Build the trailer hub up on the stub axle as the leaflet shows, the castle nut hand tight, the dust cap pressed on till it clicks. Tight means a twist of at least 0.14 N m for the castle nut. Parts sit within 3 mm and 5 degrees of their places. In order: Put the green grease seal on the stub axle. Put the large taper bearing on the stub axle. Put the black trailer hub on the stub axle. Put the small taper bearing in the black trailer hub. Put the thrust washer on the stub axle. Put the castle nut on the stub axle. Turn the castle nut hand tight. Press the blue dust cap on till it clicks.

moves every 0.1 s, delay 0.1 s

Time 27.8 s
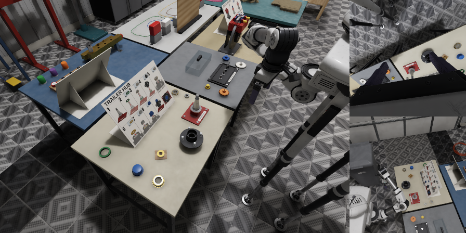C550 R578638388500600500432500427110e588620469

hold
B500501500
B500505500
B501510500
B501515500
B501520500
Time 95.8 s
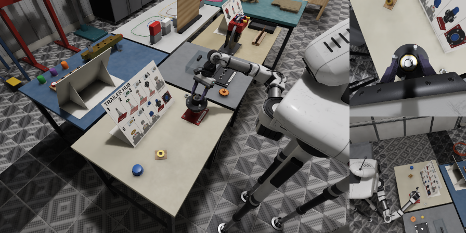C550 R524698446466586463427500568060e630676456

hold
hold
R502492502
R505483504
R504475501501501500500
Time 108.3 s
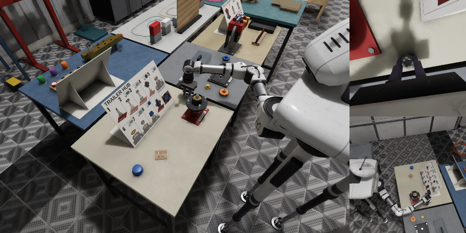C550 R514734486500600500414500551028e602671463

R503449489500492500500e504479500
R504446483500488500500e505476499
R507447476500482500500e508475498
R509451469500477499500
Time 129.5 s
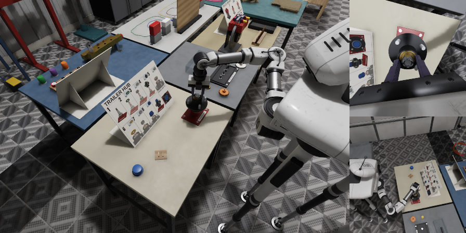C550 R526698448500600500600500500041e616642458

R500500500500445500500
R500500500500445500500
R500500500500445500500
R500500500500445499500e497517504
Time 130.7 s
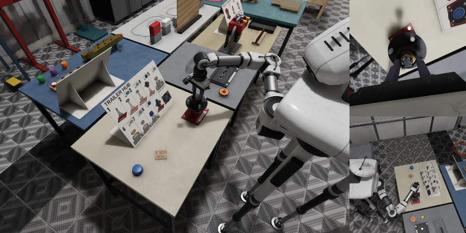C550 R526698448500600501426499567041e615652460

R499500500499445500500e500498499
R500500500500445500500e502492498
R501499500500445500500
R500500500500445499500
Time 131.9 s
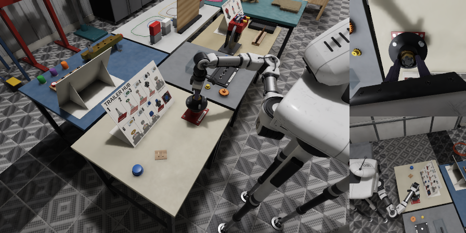C550 R525698448499600500471500404041e615654461

hold
hold
hold
hold
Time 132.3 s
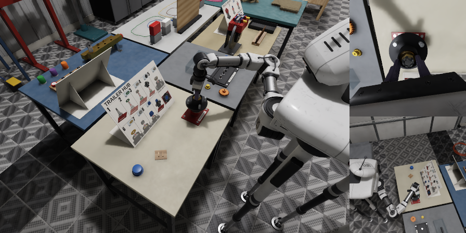C550 R526698448500600500471500404036e614654461

hold
R500500501500504500500
R500500501500523500492
R500500501500543501500
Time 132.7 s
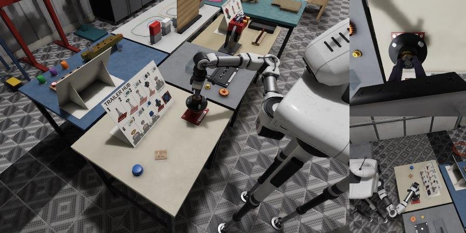C550 R526698448500600500469500405028e614654461

R500500501501553501500
R500500501501555500500
R500499501500556500500
R500499501500556500500
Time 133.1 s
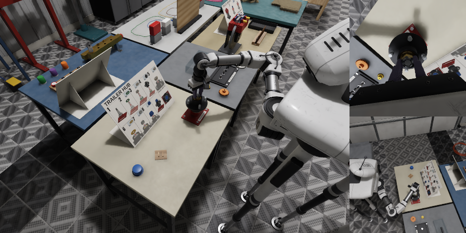C550 R526698448500600500416500446028e615649460

R500499501501556500500
R500499501501556500500
R499499501500556500500
R499499501501555500500
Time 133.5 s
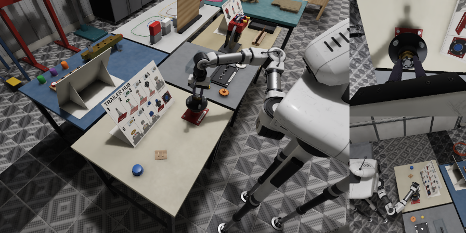C550 R526698448500600500403500524028e616643458

R499499501501555500500
R499499501501556501500e501486495
R499499501501556501500e501498499
R499499501501556500500
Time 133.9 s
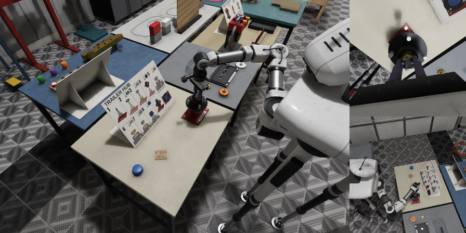C550 R526698448500600500450500587028e616636456

R499499501501556500500e500499500
R499499501501556501500e500502501
R499499501501555501500e500500500
R499499501501555500500e500502501
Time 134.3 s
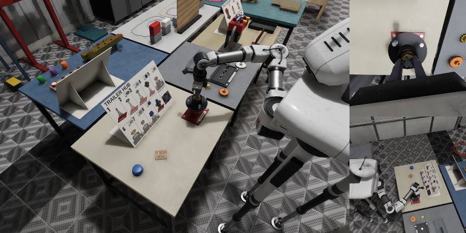C550 R526698448500600499528500596028e616637456

R499499501501556500500
R499499501501556500500e500499500
R499499501501555500500e500500500
R499499501501555500500e500495498
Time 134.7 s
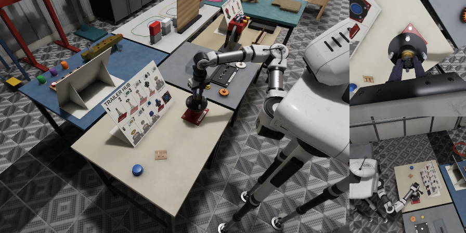C550 R526698448500600499593500537028e616637456

R499499501501555500500e499500500
R499499501501556500500e499499500
R499499501501556500500
R499499501501552500500e499490497
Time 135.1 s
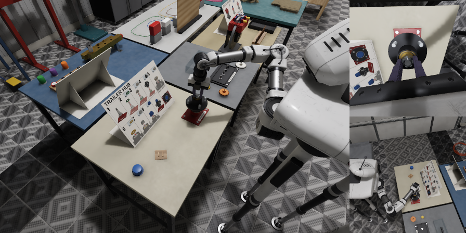C550 R526698448500600499591500458028e616637456

R500498501501533500500
hold
hold
hold
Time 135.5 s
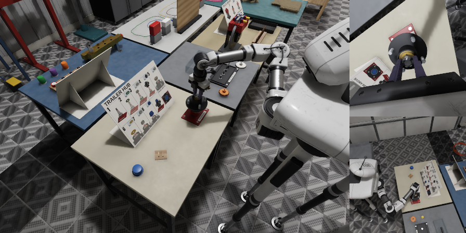C550 R526698448500600500568500427028e617634455

R499498501501500500513
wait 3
R500499500
hold
R500501500500488500500e500508503
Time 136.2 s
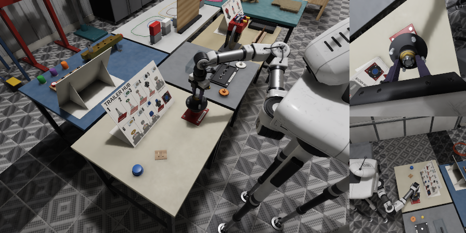C550 R526698448500600500568500427041e616634455

R500500500500467500500
R500500500500451499500
R500500500500446499500
R500500500500445500500
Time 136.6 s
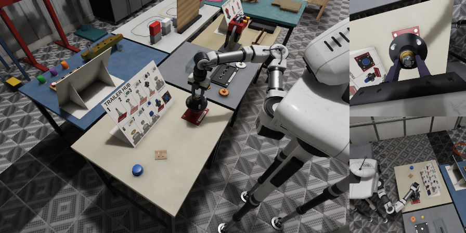C550 R526698448500600500592500460041e616638457

R500500500500445500500
R501500500500445499500e498519505
R500500500500445499500
R500500500500445500500
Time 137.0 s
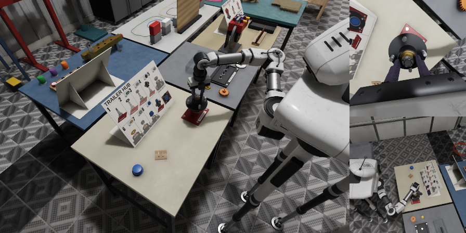C550 R526698448500600500592500539041e616645459

R500500500500445500500
R500500500500445500500
R499501500500445499500
R500500500500445499500e500498500
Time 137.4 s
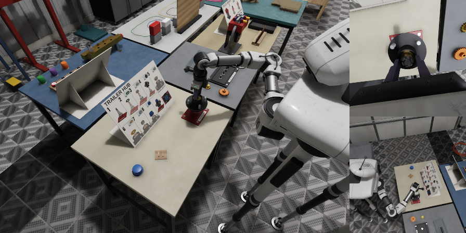C550 R526698448500600500536500593041e615652460

R500500500499445500500e501495499
R501500500499446500500
R500500500500446500500e500502500
R499500500500445500500e500495499
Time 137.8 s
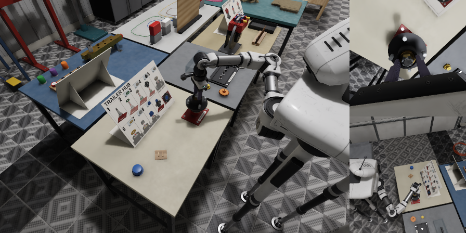C550 R526698448500600500458500591041e615652460

R500500500500445500500
R501500500500445500500
R500500500500445499500e500498500
R499500500500445499500e500492499
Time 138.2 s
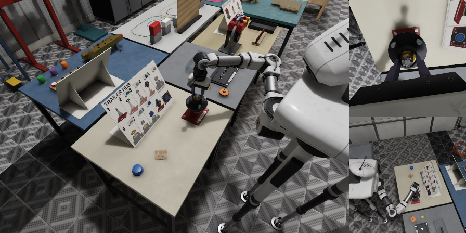C550 R526698448500600500409500542041e615653461

R500500500500445500500
R501500500500445500500
R500500500500445500500e500499500
R499500500500445499500e500492499
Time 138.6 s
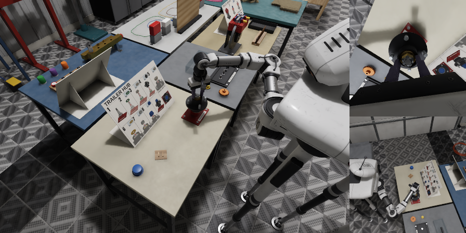C550 R526698448500600500411500454041e615654461

R500500500500445499500
R500500500500457500500
R500500500500479500500
hold
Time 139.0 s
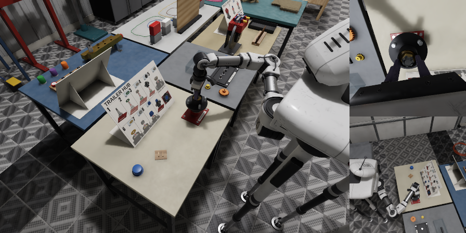C550 R526698448500600500466500406041e615653461

hold
R500500500500500500480
hold
hold
hold
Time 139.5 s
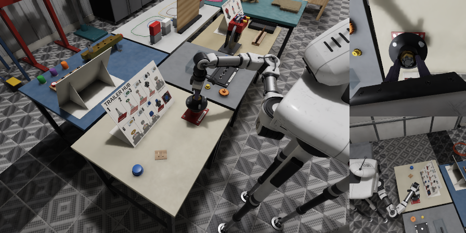C550 R526698448500600500471500404041e614654461

hold
hold
R500500501
hold
R500500501500512500492
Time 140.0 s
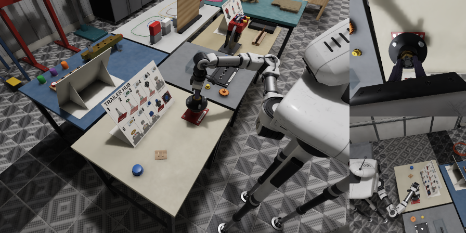C550 R526698448500600500471500404028e614654461

R500500501500533500500
R500500501500549500500
R500500501500555501500
R500500501500556501500
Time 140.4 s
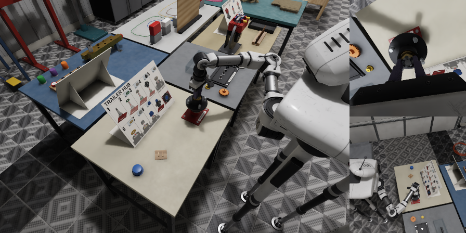C550 R526698448500600500428500431028e615651460

R500500501500556500500
R500500500500556500500
R500500500501556500500
R500500500501555500500
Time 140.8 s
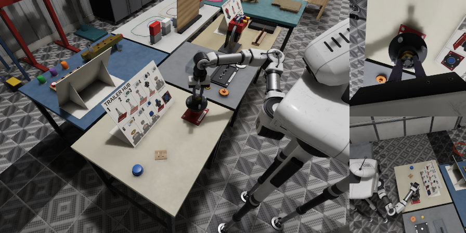C550 R526698448500600500400500505028e616645459

R499500500500555501500
R499500500500555501500
R499499500501555500500
R499499501501554500500e500496499
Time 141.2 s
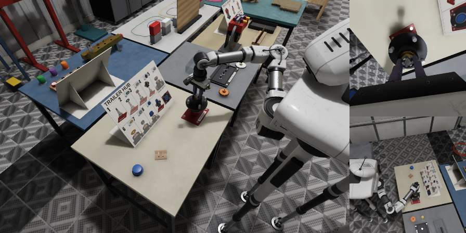C550 R526698448500600500434501575028e616638457

R499499501501554501500
R499499501501555501500e500503501
R499499501501555501500e500503501
R499499501501555501500
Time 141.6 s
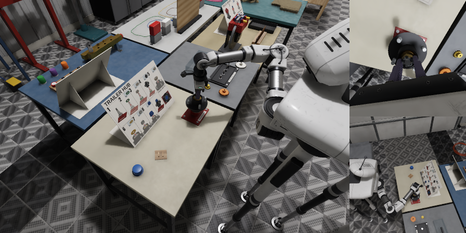C550 R526698448501600500498500600028e616637456

R499499501501555501500e500500500
R499499501501555500500e500502501
R499499501501555500500e499499500
R499499501501555500500e500500500
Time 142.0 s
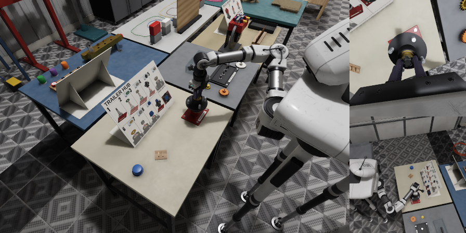C550 R526698448500600499577500563028e616637456

R499499501501555500500e500497499
R499499501501555500500e500503501
R499499501501555500500e499499500
R499499501501555500500e499498500
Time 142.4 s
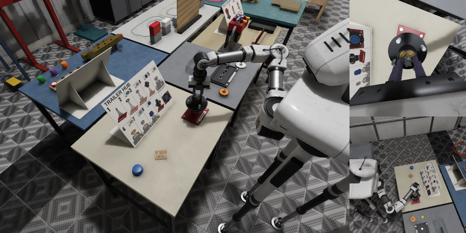C550 R526698448500600499599500488028e616637456

R500499501501555500500e500502501
R500499501501543500500
R500499501501522500500
hold
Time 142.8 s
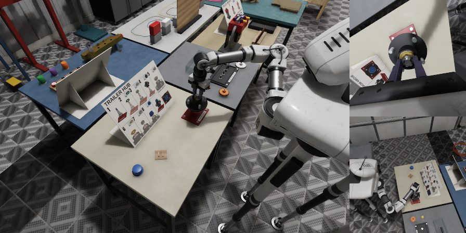C550 R526698448500600500571500430029e616637456

hold
R499499501500502500512
hold
hold
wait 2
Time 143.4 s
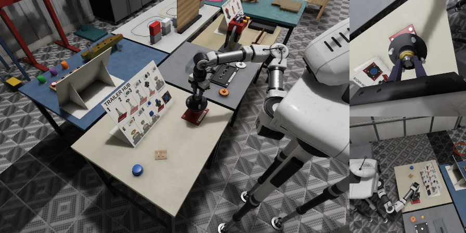C550 R526698448500600500569500428036e616636456

hold
R500498499
R500491498500499500500
R498482496500497500500
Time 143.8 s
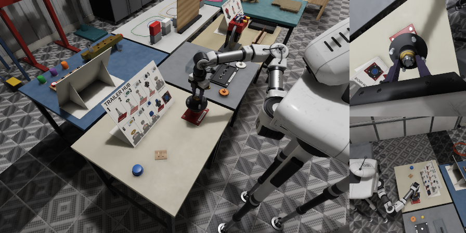C550 R526698448500600500569500427041e616636456

R492473488501493499500
R485470477502487498500
R477477464504479496500e461497505
R471487455506473495533e448505508
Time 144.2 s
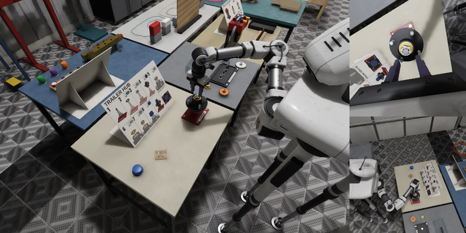C550 R522688443501600502576500435041e612630455

R466498451507470496500e441501503
R464505449508469497500e440494496
R464509448508468498500e439494491
R464511448507469499500e441496487
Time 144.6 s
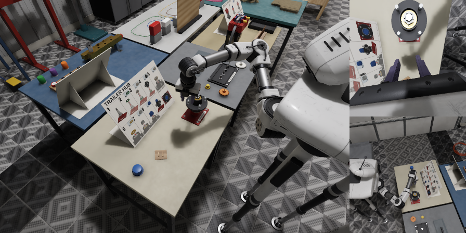C550 R509685423504599514596500472041e588630456

R464514449507469500500e441498482
R463515449508469501500e442501479
R463516450508470502500e443510478
R463518450507470503500e444523479
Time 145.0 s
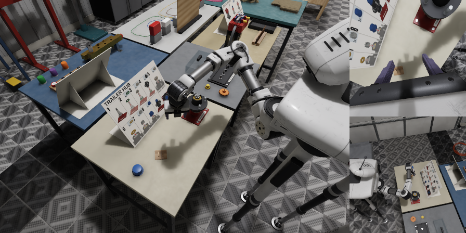C550 R496690403497597524599500512074e562629448

R463520450506470503500e449521476
R463521449506470504500e455514472
R463522449506471505500
R463524450505471506500
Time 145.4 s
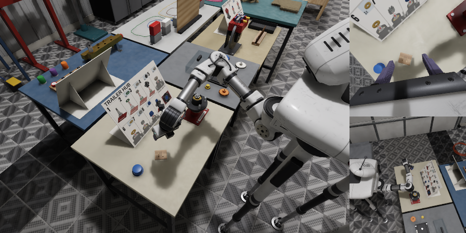C550 R479699379480593530581499558074e540637437

R462527452504472506500
R463529456503473506500
R466529464503478506500
R470527474502483505500
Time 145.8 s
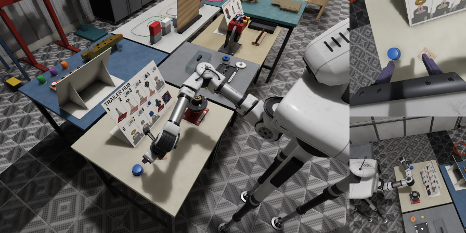C550 R465709360463590525555499584074e526642424

R478523486500490503500
R486518495499495502500
R493510500
R497503501
